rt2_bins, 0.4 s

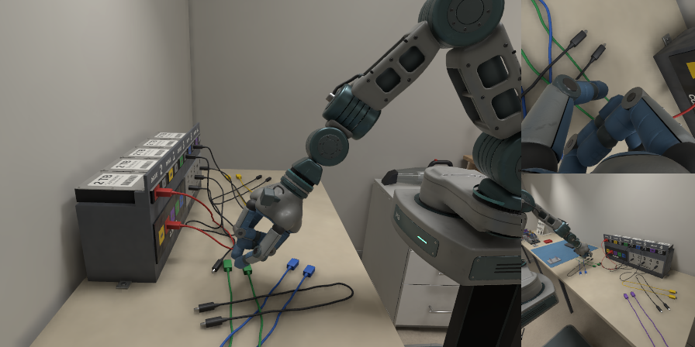R 558 131 83, 59 12 -80, 19 -98 0, 8, tips 0 -13 157, -23 0 95, 0 13 158, 16 0 125. Base. Camera 574 665 434, -9 -94 -33, -100 8 3

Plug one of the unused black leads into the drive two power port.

0 123 153 111 130 119 137 243 128 128 128 128 128 128 128 128 128 128 128 128 128 128 128
